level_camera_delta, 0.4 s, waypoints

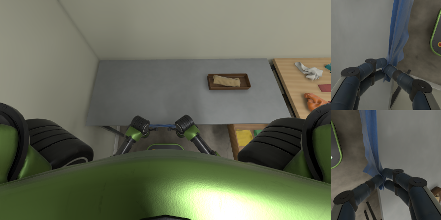R 98 836 214, -1 86 52, -1 -52 86, 0, tips 0 -13 145, 12 3 147, -12 4 146. L -130 836 211, -1 86 52, 2 52 -86, 0, tips 0 6 145, 12 -7 147, -12 -8 146. Base. Head 0 69. Camera 1759, 0 93 36, 100 0 0

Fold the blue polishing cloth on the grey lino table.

R500541499491500500500t500509497i500493497m500494497 L500541499491500500500t500491496i500507498m500506498 E501500
